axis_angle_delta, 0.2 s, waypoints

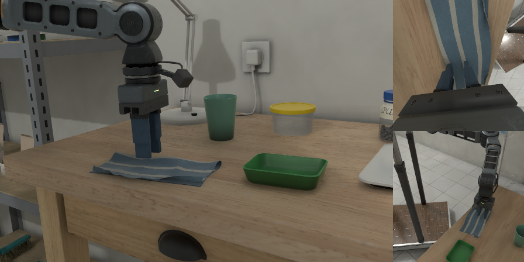R 541 -584 833, 0 0 -100, -84 54 0, 27. Camera -199 -550 1042, 96 -16 -24, -18 -98 -5

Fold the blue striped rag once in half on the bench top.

position: -4.4 -2.2 2.0; rotation: -0.75 -0.63 0.19 0.3; gripper: 2.9
